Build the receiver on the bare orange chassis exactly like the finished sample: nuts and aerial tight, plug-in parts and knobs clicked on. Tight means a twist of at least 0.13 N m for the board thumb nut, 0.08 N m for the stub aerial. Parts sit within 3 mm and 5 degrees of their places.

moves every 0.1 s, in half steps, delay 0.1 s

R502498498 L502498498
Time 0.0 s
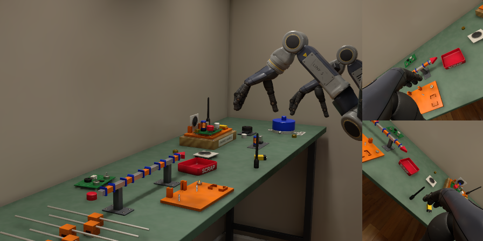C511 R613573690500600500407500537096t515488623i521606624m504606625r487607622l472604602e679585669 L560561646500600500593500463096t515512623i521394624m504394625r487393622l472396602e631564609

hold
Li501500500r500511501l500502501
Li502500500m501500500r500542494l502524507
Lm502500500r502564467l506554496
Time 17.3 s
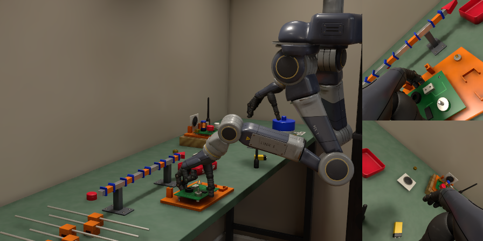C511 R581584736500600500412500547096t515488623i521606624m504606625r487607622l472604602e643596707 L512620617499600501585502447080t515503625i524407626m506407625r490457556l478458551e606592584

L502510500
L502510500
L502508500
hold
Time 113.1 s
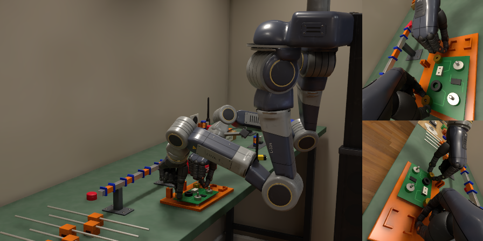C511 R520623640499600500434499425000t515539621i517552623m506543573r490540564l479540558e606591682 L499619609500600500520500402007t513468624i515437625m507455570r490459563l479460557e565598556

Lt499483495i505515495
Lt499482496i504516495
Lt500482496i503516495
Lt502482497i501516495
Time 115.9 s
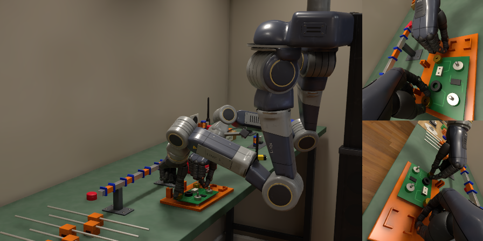C511 R520623640499600500434499425000t515539621i517552623m506543573r490540564l479540558e607591682 L499619609500600500520500402000t503462625i527442625m507455570r490459563l479460557e565598556

Lt497504500i502496500
Lt502506500i497493500
Lt510508500i491492500
Lt513507500i487494500
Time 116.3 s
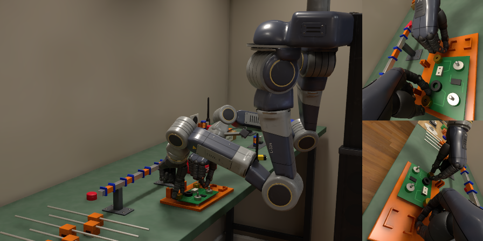C511 R520623640499600500434499425000t515539621i517552623m506543573r490540564l479540558e606591682 L499619609500600500520500402005t502466625i528437625m507455570r490459563l479460557e565598556

Lt499499500i501501500
Lt501501500i498500500m500501502r500500501
Lt505503499i496500500m499501504r500500502l500500502
hold
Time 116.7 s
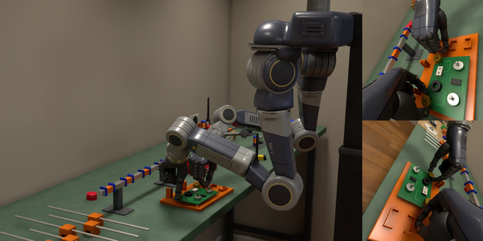C511 R520623640499600500434499425000t515539621i517552623m506543573r490540564l479540558e606591682 L499619609500600500520500402010t507469625i522434625m507456571r490459563l479460557e565598556

Lr500500502
Lt502495500i498504500m500500501r500501502l500501502
Lt500496500l500501501
Lt500496500i499505500
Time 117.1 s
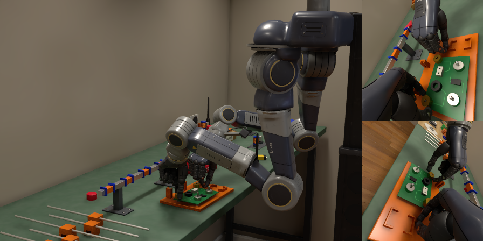C511 R520623640499600500434499425000t515539621i517552623m506543573r490540564l479540558e606591682 L499619609500600500520500402011t515471624i515434626m506457574r490459566l479461559e565598556

Lt500501500i500503500
Lt501496499i501505499r500500499
Lt501493498i501507498m500500497r500500497l501500498
Lt501494499i501506498
Lt500494499i501506498m500500497r500500497l501500497
Li501507498m500500497r500500497
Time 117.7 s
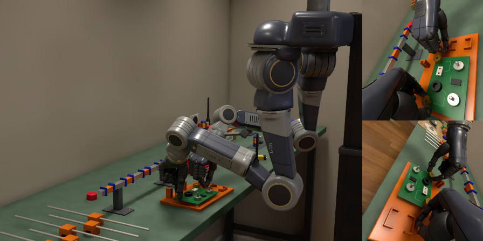C511 R520623640499600500434499425000t515539621i517552623m506543573r490540564l479540558e606591682 L499620609500600500520500402008t515469624i515437625m506456571r490460563l479461557e565598556

Lm500500497r500500497l500500497
Lt501494498m500500497r500500497
Lt501493498m500500497l500499498
Lm500500497r500499498l500499498
Li501508498m500500497
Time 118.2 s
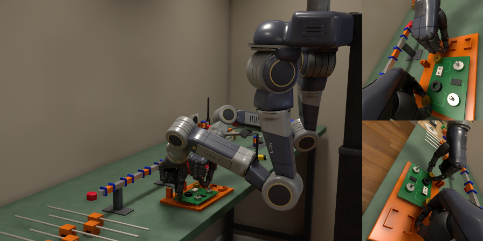C511 R520623640499600500434499425000t515539621i517552623m506543573r490540564l479540558e606591682 L499620609500600500520500402008t515469624i515437625m507456567r491460560l479460554e565598556

Lm500499498r499499498l500499498
Lm500499498
Lt500492498i501509498r499499498l500499499
Ll500499499
Lt501492498m500500499r500499499
Lt501491498r500499499
hold
Li502510497r500499499
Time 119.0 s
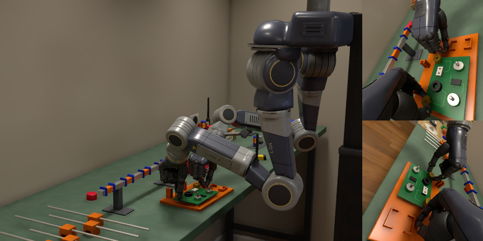C511 R520623640499600500434499425000t515539621i517552623m506543573r490540564l479540558e606591682 L499619609500600500520500402008t515469624i516437626m507455563r490457556l478459551e565598556

hold
Lt501492498i501508498m500500501r500500501l500500501
Lt500503500i500496500m500500502r500501502
Lt500505500i500495500m500500503r500501503l500501502
Lm500500503l501501502
Lm500500503r500500502l501501502
Lr500500502l501500502
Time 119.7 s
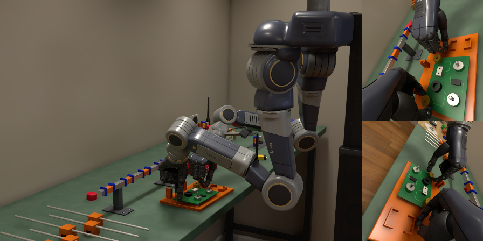C511 R520623640499600500434499425000t515539621i517552623m506543573r490540564l479540558e606591682 L499619609500600500520500402015t515473624i515432626m507455567r490458559l478460554e565598556

Lt500499500i500501500m500500502
Lt500494499i500506499
Lt501487498i501513498r500500501l500500501
Lt501483496i502517496m500500501
Lt498485496i502516496
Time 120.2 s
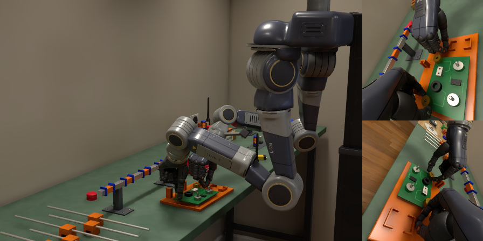C511 R520623640499600500434499425000t515539621i517552623m506543573r490540564l479540558e606591682 L499619609500600500520500402008t515469624i515436625m507456569r490458561l478459555e565598556

Li503515496r500501501
Lt498485496
Lt498484496i504516495
Lt499483496i504516495m500500501
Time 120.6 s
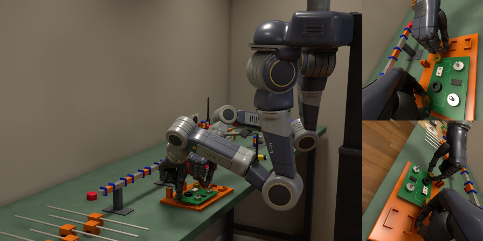C511 R520623640499600500434499425000t515539621i517552623m506543573r490540564l479540558e606591682 L499619609500600500520500402007t512468624i517437626m507456569r490459562l478460556e565598556

Ll500500501
Lt500482496i502517495
Li501517495
Lt502483497
